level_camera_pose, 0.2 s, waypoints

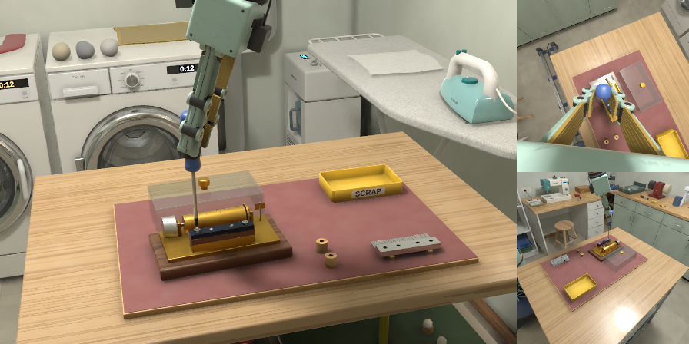R -112 403 1042, -32 94 7, 30 3 95, 31. Camera 652, -1 41 91, 100 3 0
R472601510468594507530503595031

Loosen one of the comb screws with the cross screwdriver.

R472601510469594513547503588001
